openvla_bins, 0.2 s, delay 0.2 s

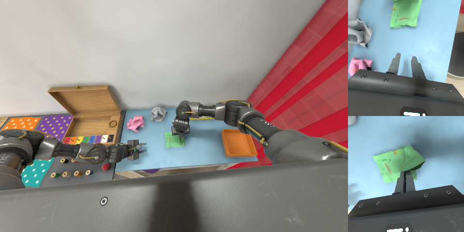R 43 126 800, 2 42 91, 99 -11 4, 3. L -193 205 762, 47 9 88, 7 99 -14, 30. Base. Head -5 57. Camera 838, 0 -54 -84

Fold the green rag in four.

118 131 129 128 130 127 1 128 128 128 128 128 128 69 128 128 128 128 128
